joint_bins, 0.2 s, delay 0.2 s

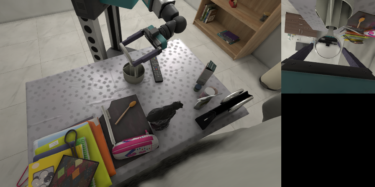R joints 40 79 47 -75 -89 102, 304 -548 184, -65 -72 -26, 74 -67 0, 128. Torso joints 607. Camera 505 -976 608, -15 50 -85, 94 34 3

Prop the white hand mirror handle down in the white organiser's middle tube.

121 131 128 129 121 127 255 128
